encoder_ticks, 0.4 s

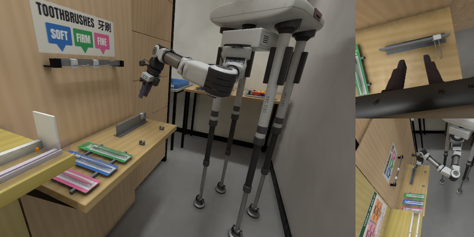R joints -31 84 80 130 -77 -83 -37, 588 -279 937, 20 -36 -91, -88 -47 0, 36. Torso joints 618. Base. Camera 1021 472 1120, -63 -70 -33, -75 65 7
1696,2999,2954,3532,1170,1107,1632,36,618,0,0,2048

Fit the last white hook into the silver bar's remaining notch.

1760,2950,3074,3588,1320,1130,1504,36,619,0,0,2048
